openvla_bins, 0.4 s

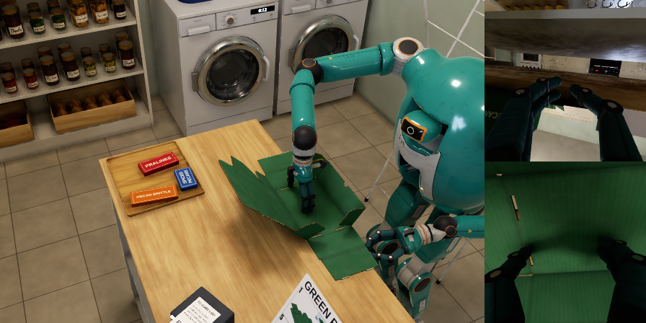R 183 111 1673, 0 76 65, 36 60 -71, 106, tips 0 -62 146, 12 62 147, -12 61 147. L 394 272 1570, -95 31 1, 21 67 -71, 13, tips 0 16 146, 12 -14 147, -12 -14 147. Base. Camera 2044, 0 -76 -65

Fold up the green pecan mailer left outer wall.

128 128 128 128 128 128 215 128 128 128 128 128 128 128 128 128 106 129 116 129 128 128 25 128 128 128 128 128 128 128 128 128 128 128 128
